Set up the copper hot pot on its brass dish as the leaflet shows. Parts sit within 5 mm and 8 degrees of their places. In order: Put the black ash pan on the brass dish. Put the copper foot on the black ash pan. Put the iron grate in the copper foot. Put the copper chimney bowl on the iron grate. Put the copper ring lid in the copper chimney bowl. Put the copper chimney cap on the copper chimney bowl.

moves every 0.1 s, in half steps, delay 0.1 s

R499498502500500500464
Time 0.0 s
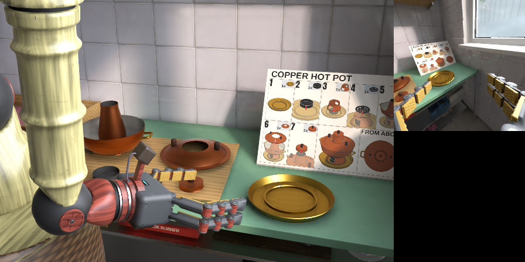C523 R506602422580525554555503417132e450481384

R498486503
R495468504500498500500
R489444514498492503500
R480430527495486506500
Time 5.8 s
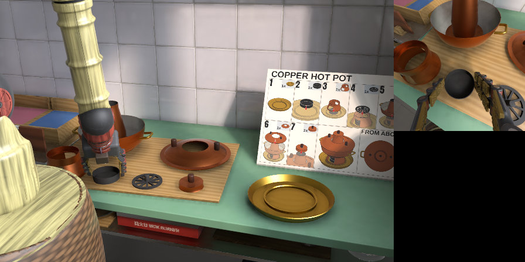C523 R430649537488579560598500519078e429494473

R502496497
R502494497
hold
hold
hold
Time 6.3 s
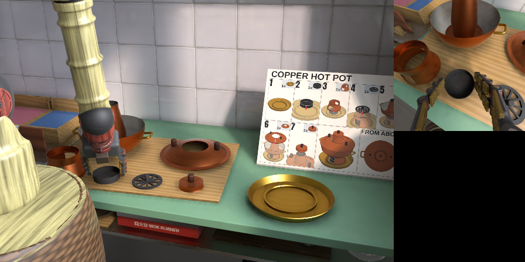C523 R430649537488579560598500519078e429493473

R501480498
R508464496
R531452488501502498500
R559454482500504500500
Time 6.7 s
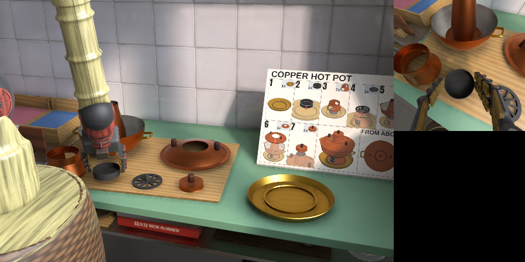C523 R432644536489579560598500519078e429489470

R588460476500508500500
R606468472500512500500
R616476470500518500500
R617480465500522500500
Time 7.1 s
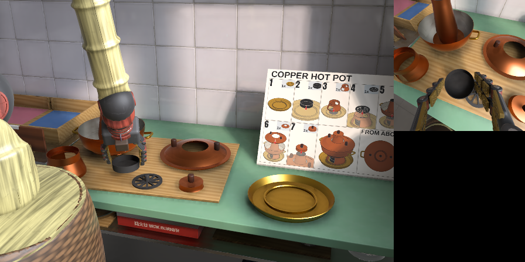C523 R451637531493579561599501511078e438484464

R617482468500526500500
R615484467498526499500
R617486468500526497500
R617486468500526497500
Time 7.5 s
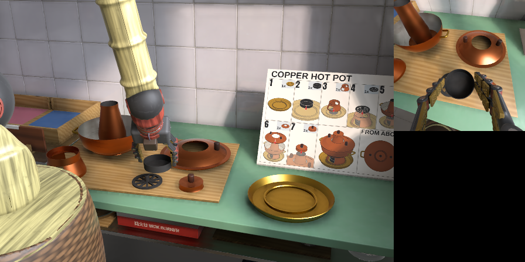C523 R474634524503579562600501495078e447482459

R615488467500526500500
R617488468498526499500
R615492467498526499500
R615490467500526497500
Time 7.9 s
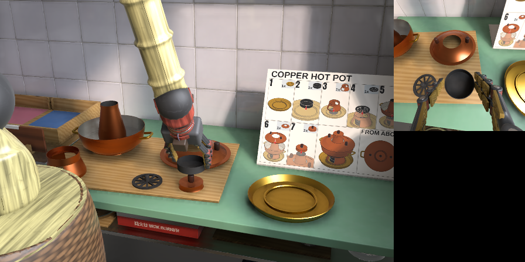C523 R498633518513579560597501478078e455483455

R615492467501526498500
R615494467500526497500
R614496468498526499500
R616496470498526499500
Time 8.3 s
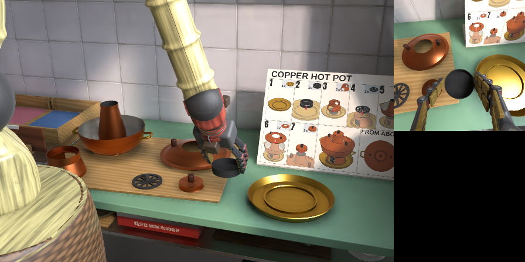C523 R521632512523579557592501461078e464485452

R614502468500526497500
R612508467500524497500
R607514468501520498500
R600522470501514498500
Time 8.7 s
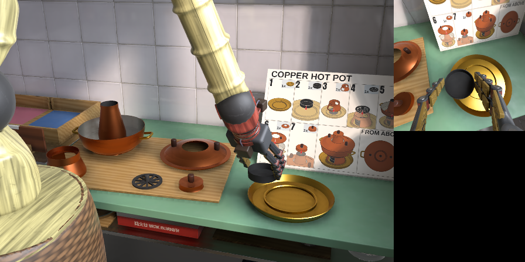C523 R544634506531579553585501448078e474490450

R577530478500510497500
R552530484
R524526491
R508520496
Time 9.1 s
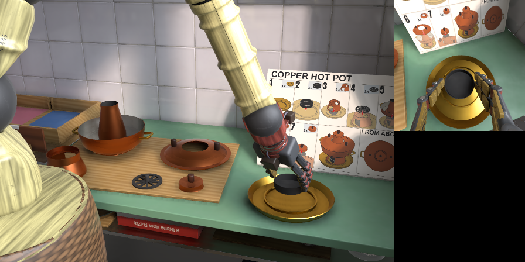C523 R556641502534579551583501444078e482497449

R500510500
hold
hold
R498496499
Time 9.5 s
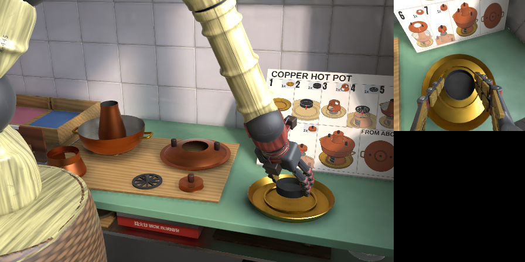C523 R556643502534579551583500444078e482499449

hold
hold
hold
R496494499
hold
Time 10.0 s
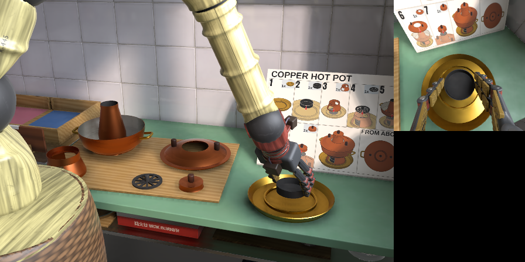C523 R556643502534579551583500444078e483499449

R496494499
hold
hold
R498504503
R500512507
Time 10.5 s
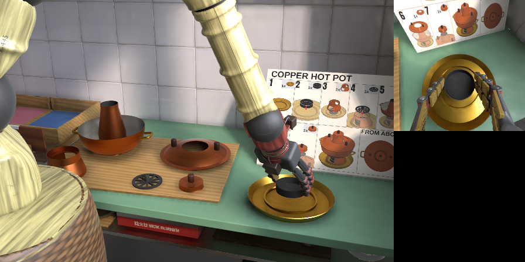C523 R556643503534579551583500444078e483499450

R498520509
R498518506
R496518502
R498512499
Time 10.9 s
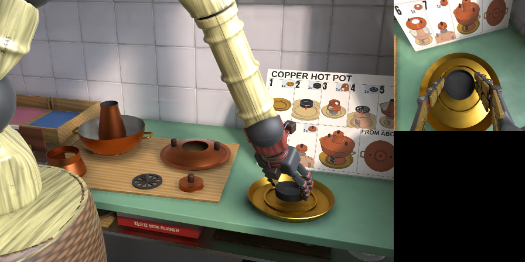C523 R557648504534579551583500444078e484503451

R498510499
R498506499
R498504499
R497502498
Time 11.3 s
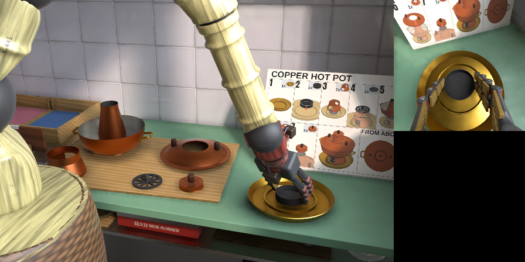C523 R557650504534579551583500444078e485505451

R497500498
hold
hold
R497498498500500500516
hold
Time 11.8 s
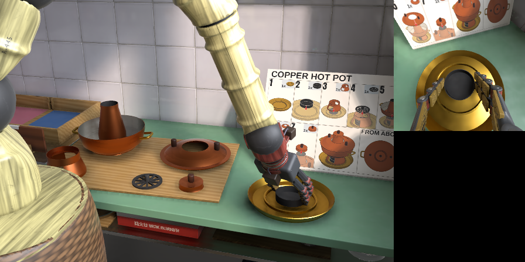C523 R557650504534579551583500444078e485506451

R498498499
hold
hold
hold
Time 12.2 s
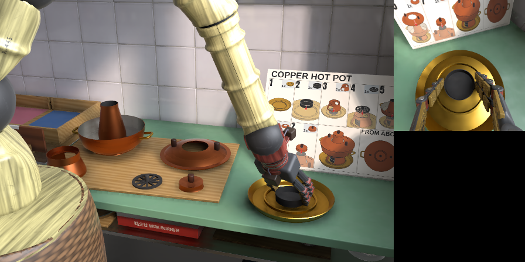C523 R557651504534579551583500444087e485506451

hold
hold
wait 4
R495478496
R490456493500500500520
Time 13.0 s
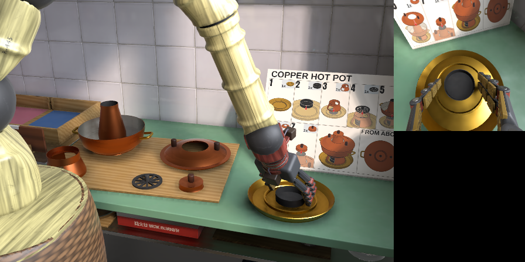C523 R557651504534579551583500444094e485505451

R476432495
R454424498
R430426507
R409434514
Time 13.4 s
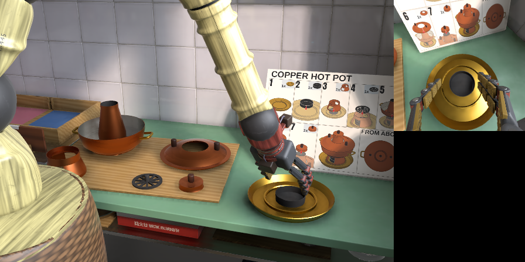C523 R551638504535579551583500444096e475492449

R396446522
R392452524
R389460524
R389462524
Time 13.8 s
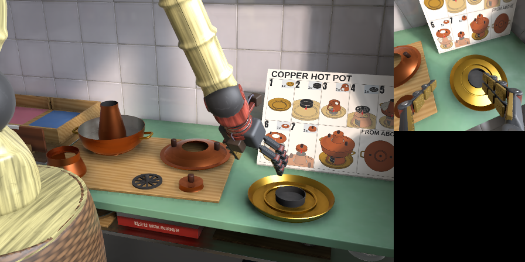C523 R531628508535579551582500443114e458483449

R388466526
R387468527
R387470527
R387470527
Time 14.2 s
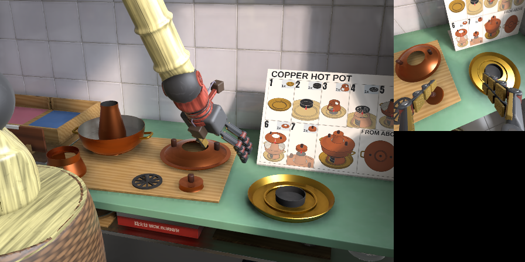C523 R509622513535579551582500443114e439477447

R387472527
R386474529502496501500
R384476528502494501500
R390478527500492503500
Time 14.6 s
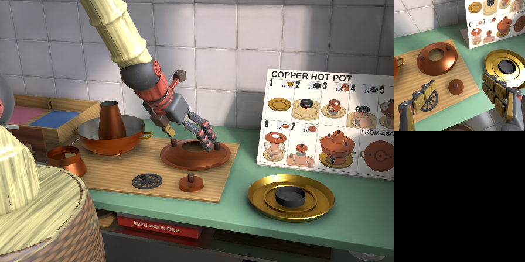C523 R484616519535578551583500444114e420477438

R413482522e458498476
R440486517
R456492512502496501500
R459490511
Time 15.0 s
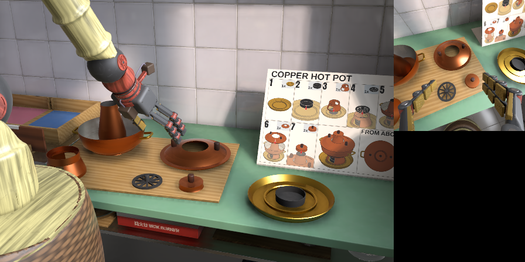C523 R471614522533579552584500446114e410481429

R456490509502496501500
R446488512500496500500
R430490517500494500500e477540448
R413486522500494500500e487520460
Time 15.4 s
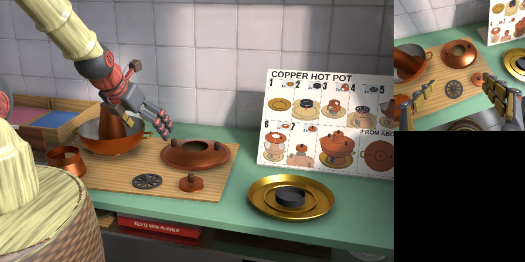C523 R460612525532578554586500449114e403491416

R398484526500494500500e501498476
R392486526500494500500e510492487
R388488528502492501500e515490496
R387490527502492501500e518486509
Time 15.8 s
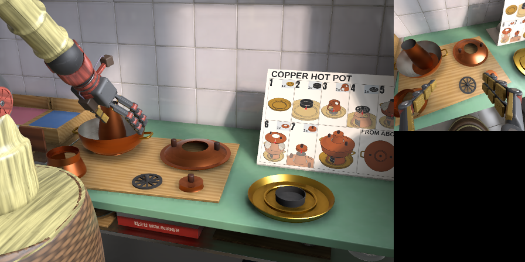C523 R439609530531578555588499452114e404492411

R385496526500492503500
R385502526500492503500
R387508527500492503500
R388516526500492503500
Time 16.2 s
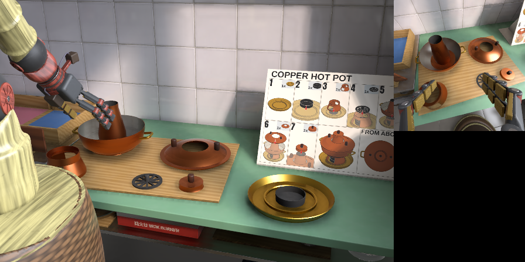C523 R419610535529578556589499455114e407491417

R396530525500492503500
R409542521
R435550513500496500500
R460548507
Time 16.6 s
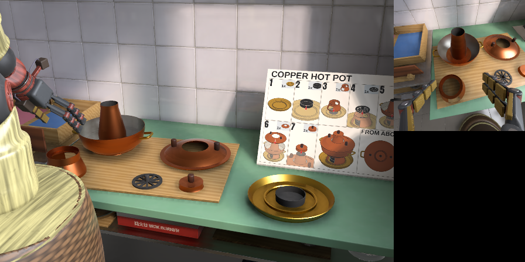C523 R399616541527578557591499458114e403491431

R483540500500496503500
R495526496
R501512496
R502504497
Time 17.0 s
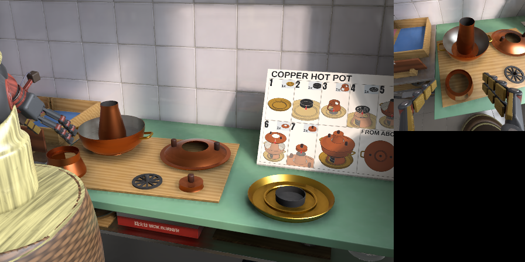C523 R395624541525578558591500460114e401492436

hold
R501498498
hold
hold
hold
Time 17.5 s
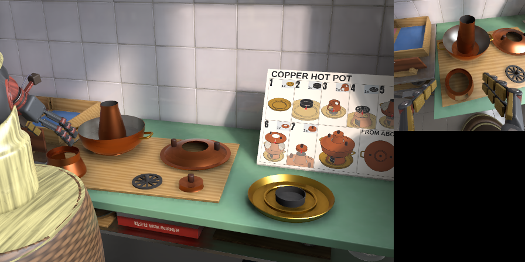C523 R395624541525578558592500460114e401492437

R504496495
hold
hold
hold
R502514504
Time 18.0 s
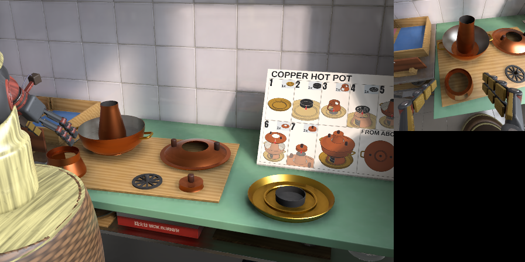C523 R395624541525578558592500460114e401492436

R503530510
R506546515
R505548516
R506542512
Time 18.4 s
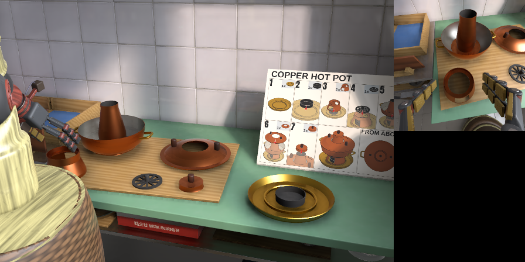C523 R396634545525578557591500460114e398495446

R507532508502500501472
R506520505
R504514501
R502504501501500498500
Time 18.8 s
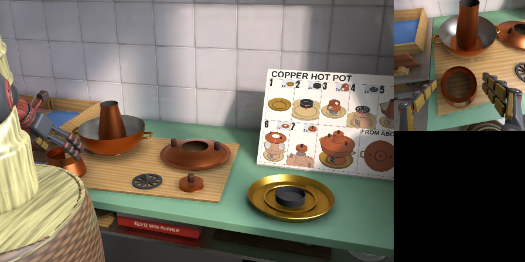C523 R397638546525578558591500460112e397498451

hold
hold
hold
R502478497
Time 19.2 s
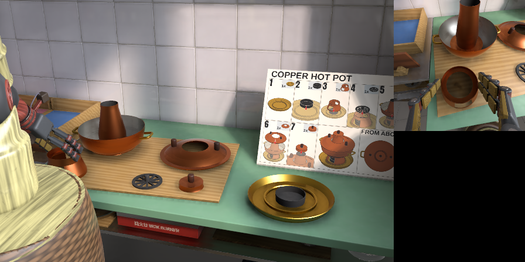C523 R397638546526578558591500459097e397498452

R508458496
R530440493
R559438482499500502500
R586444475499500502500
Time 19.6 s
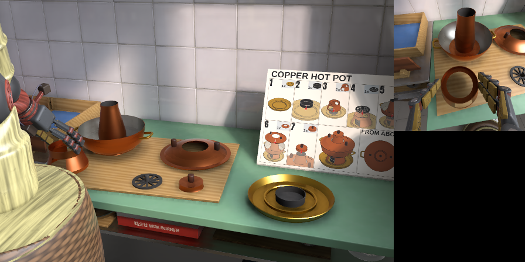C523 R402629544525578557592500460096e400491446

R603456473496500502500
R613470470494502501500
R613478470494502501500
R614484468494502501500
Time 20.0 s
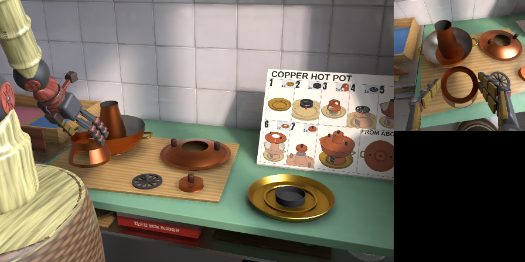C523 R423623539523580555592501460096e406485438

R615488467494502501500
R615490467494502501500
R614492468493502500500
R614496468493500500500
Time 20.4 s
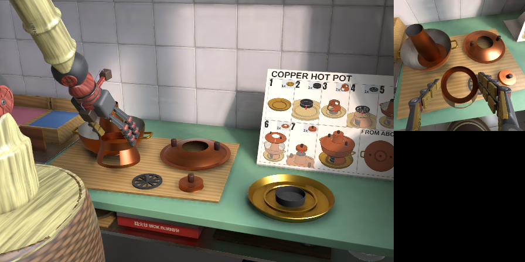C523 R446622533521583552592501461096e410484435

R615498467494500501500
R615498467
R615496467498502499500
R614500466
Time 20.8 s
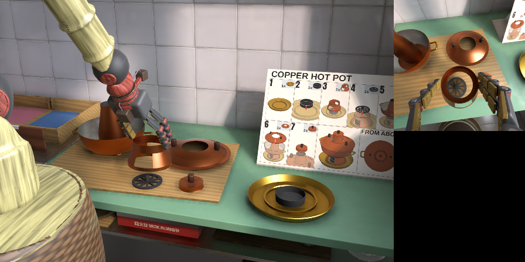C523 R469622527520585550592501461096e416485437

R612502467
R612502467e546518515
R612502467502502497500e554514518
R614500468505502496500e561514519
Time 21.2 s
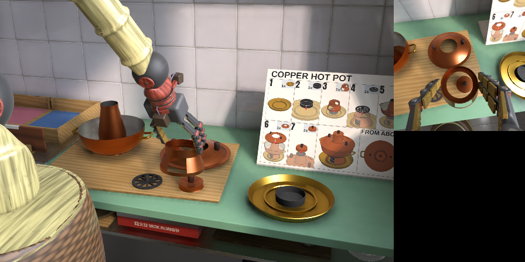C523 R495623520520584550592501461096e425488440

R614502468506500495500e565516517
R614502468506500495500e568518513
R611504466506502495500e570522510
R611502469506502495500
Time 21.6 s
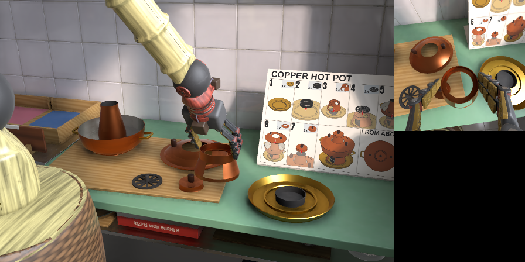C523 R515624515522582554592501462096e439492442

R608504469506502495500
R610506470506500495500
R608508469505500496500
R606508470505502496500
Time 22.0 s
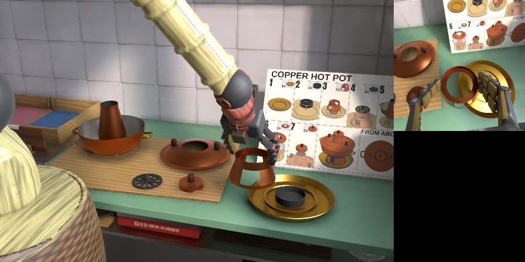C523 R538626509523579557593501462096e454498442

R599510472
R577512478
R556512485
R533510490
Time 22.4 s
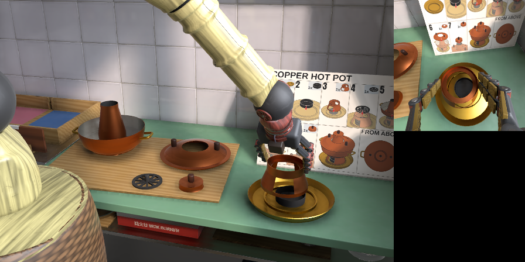C523 R555630504524578558592501461096e466505441

R518508496
R504504498501500498500
hold
hold
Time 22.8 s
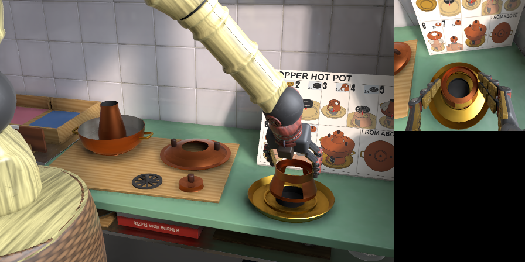C523 R558632503524578558592500461096e468507441

hold
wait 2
R496494499
R494494501
hold
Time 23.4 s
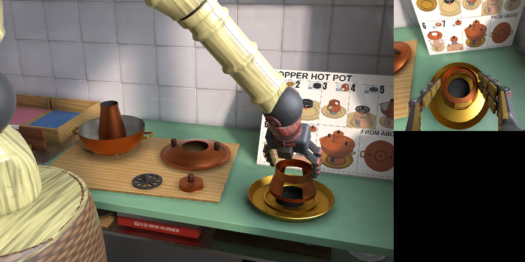C523 R557631504524578558592500461096e467507441

R496496499
hold
hold
R496502499501500498500
R492510497502500497500
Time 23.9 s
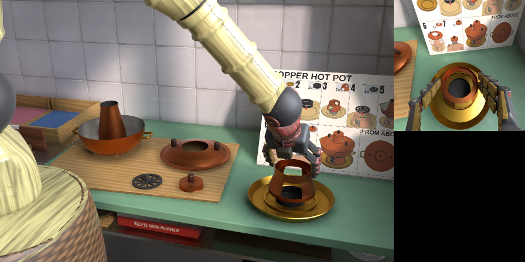C523 R557632504525577558592500461096e467507441

R492516497504500495500
R494514495504500495500
R497512498504500495500
R496514499
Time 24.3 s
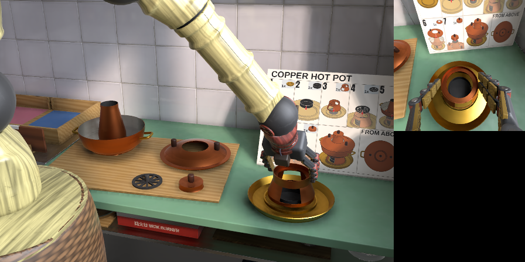C523 R556636503526575560592498462096e467511440

R496512499
R498510499
R498506499
R497506498
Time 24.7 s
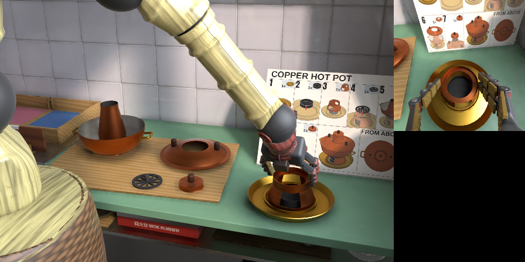C523 R556638503527575561592498462096e467513441

R498506499
hold
hold
R497502500500502500516
R497498500
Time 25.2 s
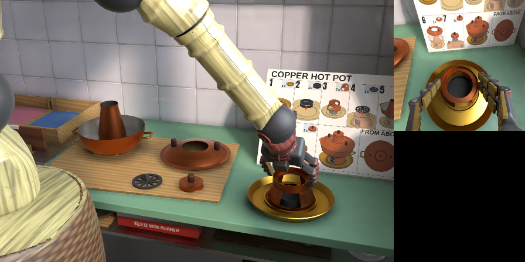C523 R556638503527575561592498462096e467513441

hold
hold
hold
R495494496
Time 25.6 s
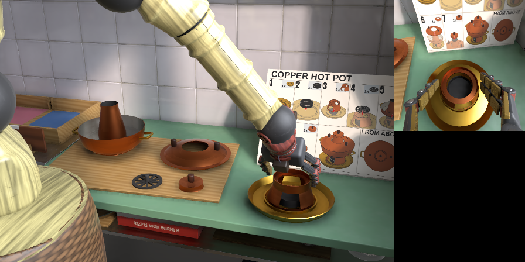C523 R557639504527575560592498461112e467513441

hold
hold
hold
hold
hold
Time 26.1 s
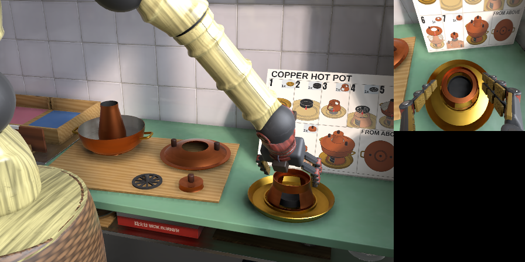C523 R556638503528575560592498461112e467513441

R496478495
R493458492500500500460
R484444495498498499460
R466448499498498499460
R437458507500496500500
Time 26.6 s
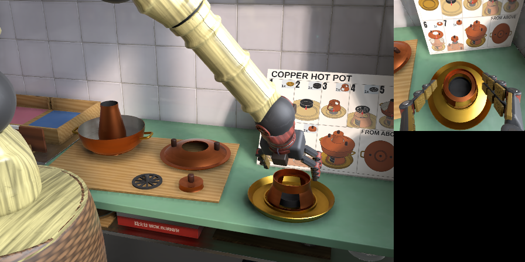C523 R554631503528575560592497461112e462506439

R412468514500494503500
R393478519500490503460
R388486523499488502460
R382494524499486502460
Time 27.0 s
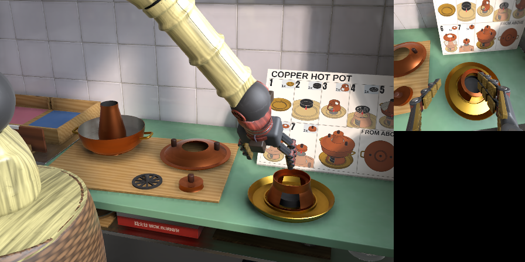C523 R537626505525575561594497465086e449499439

R384496525498486503465
R384498525499484504500
R384500525499484504500
R384504525500484503500
